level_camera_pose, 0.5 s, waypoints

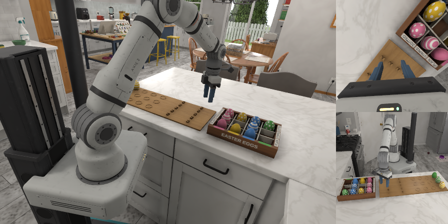R 224 382 861, 0 100 -1, 22 -1 -97, 50. Base. Camera 475, 3 48 87, 100 -6 0
R556595465500600499522499403050 B500500500

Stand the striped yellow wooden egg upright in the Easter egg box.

R513595493500600500522500403050
